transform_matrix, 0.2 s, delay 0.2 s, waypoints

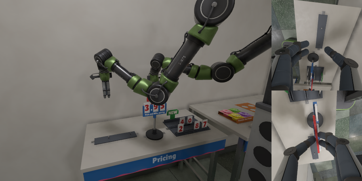R 442 323 1053, -7 -1 -100, -100 -7 7, 5, tips 0 -11 146, 12 11 147, -12 11 147. L 413 641 1090, 0 0 -100, 100 9 0, 38, tips 0 28 146, 12 -27 147, -12 -27 147. Base. Camera -411 597 1337, 95 -16 -27, -18 -98 -3
right matrix: 0.069 -0.995 -0.071 0.442 -0.998 -0.068 -0.014 0.323 0.009 0.072 -0.997 1.053; gripper: 0.005; thumb: 0.000 -0.011 0.146; index: 0.012 0.011 0.147; middle: -0.012 0.011 0.147
left matrix: -0.094 0.996 0.000 0.413 0.996 0.094 -0.002 0.641 -0.002 0.000 -1.000 1.090; gripper: 0.038; thumb: 0.000 0.028 0.146; index: 0.012 -0.027 0.147; middle: -0.012 -0.027 0.147
base: 0.000 0.000 0.000

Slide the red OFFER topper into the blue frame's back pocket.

right matrix: 0.069 -0.995 -0.071 0.441 -0.998 -0.068 -0.013 0.316 0.008 0.071 -0.997 1.083; gripper: 0.026; thumb: 0.000 -0.024 0.146; index: 0.012 0.024 0.147; middle: -0.012 0.023 0.147
left matrix: -0.094 0.996 -0.014 0.413 0.996 0.094 -0.001 0.641 0.000 -0.014 -1.000 1.090; thumb: 0.000 0.028 0.145; index: 0.012 -0.028 0.147
